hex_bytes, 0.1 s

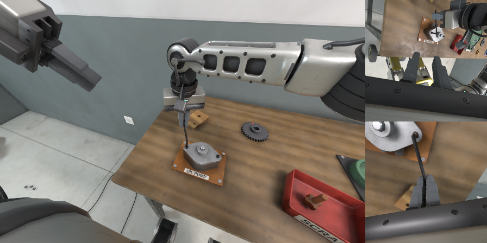R 3 298 300, 0 100 0, -99 0 -13, 4. L -189 120 243, 62 78 0, 76 -61 -23, 25. Base. Head 19 44. Camera 1209, 0 70 72, 100 0 0

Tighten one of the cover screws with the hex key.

8047CC8048008068B7FFF800800800800800800C67800800800800800
